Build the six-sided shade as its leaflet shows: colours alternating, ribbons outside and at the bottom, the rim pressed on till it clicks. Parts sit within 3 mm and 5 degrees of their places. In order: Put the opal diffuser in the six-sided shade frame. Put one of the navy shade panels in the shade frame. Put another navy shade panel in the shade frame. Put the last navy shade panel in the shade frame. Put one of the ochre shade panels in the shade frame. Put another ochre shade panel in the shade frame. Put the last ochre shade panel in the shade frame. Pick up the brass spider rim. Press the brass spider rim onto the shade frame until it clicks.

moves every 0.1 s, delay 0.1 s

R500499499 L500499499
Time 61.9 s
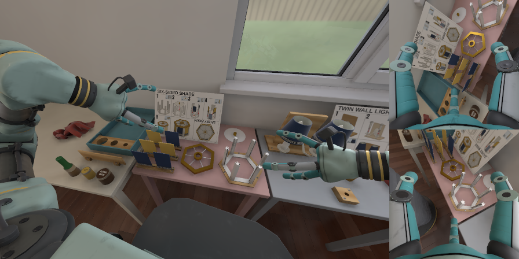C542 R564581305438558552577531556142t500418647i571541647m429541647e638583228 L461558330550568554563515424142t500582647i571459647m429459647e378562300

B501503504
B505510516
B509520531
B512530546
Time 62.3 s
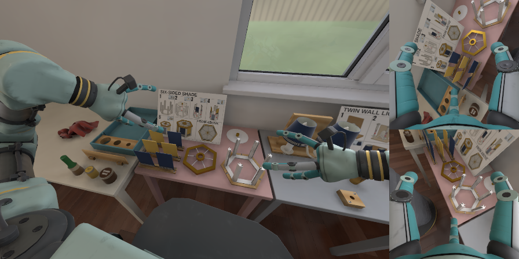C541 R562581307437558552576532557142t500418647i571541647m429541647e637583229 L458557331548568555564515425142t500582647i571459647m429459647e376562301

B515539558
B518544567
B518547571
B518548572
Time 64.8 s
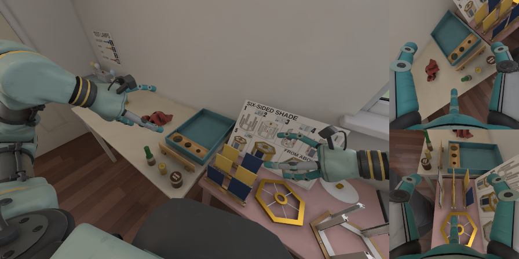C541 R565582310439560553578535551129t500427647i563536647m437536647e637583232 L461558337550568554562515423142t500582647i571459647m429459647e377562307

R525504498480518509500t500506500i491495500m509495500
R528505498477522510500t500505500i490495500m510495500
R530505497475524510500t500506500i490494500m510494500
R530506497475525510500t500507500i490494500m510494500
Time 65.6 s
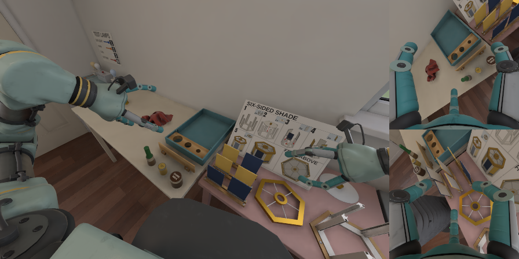C541 R582586310449572547578562488081t500446647i540523647m460523647e640578227 L461558337550568554562515423142t500582647i571459647m429459647e377562307

R530505497478528509500t500508500i489494500m511494500
R530505497478529508500t500511500i489494500m511494500
R530506498479530507500t500512500i495497500m505497500
R531506498479530507500t500512500i496497500m504497500
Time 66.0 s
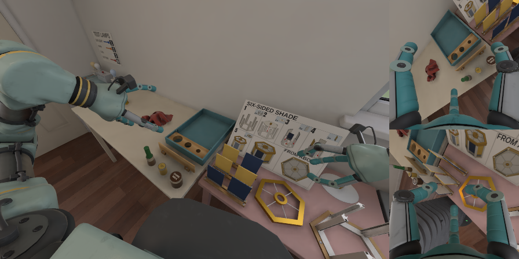C541 R592593307456579543562561451054t500457647i527516647m473516647e640579223 L461563335550568553562515423142t500582647i571459647m429459647e377567307

R531506498481530507500t500512500
R530506497481531507500t500508498i488493496m512493496
R530506497482531506500t500503500i499500500m501500500
R530506497482532506500t500502500
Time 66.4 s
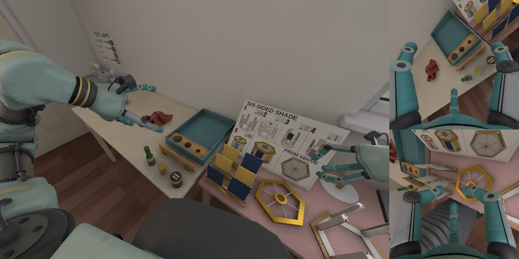C541 R602596306463584539536552422035t500471646i520511645m480511645e640577223 L461563335550568553562515423142t500582647i571459647m429459647e377567306

R530506498483532505500
R530506498484533505500
R530506498485533504500
R530506497485533504500
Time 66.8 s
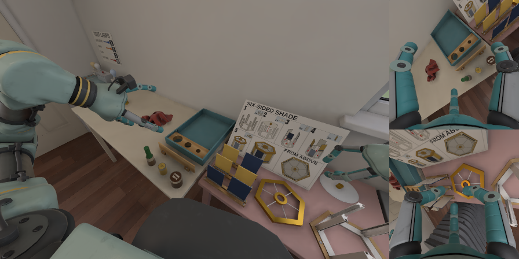C541 R611598306470589534503537407040t500472646i524514647m476514647e641575223 L461563335550568553562515423142t500582647i571459647m429459647e377567307

R530506497486534503500e499501507
R530506498487534503500e499500508
R530506498487535502500
R530506498488535502500
